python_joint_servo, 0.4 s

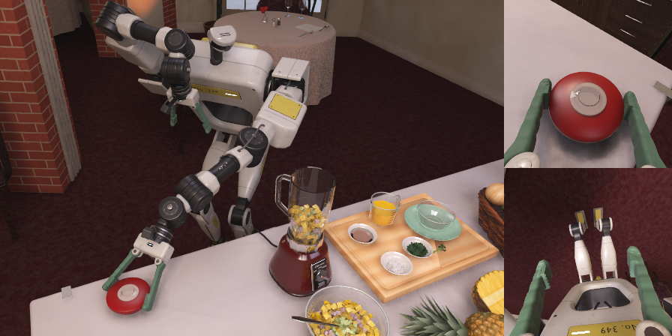R joints 170 2 -101 96 -72 61 -172, 408 8 190, -31 0 -95, 0 -100 -1, 124. L joints 116 0 -73 23 -23 -21 -101, 1027 127 20, 86 -11 -50, -12 -99 0, 116. Torso joints 307. Camera 1600 645 922, -78 -26 -56, -34 94 3
right.servo_j([2.959, 0.037, -1.769, 1.672, -1.251, 1.058, -3.008])
right.gripper.move(0.124)
left.servo_j([2.028, 0.003, -1.267, 0.395, -0.408, -0.366, -1.766])
left.gripper.move(0.116)
torso.move(0.307)

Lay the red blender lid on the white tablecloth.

left.servo_j([2.024, 0.011, -1.269, 0.413, -0.407, -0.375, -1.762])
left.gripper.move(0.124)
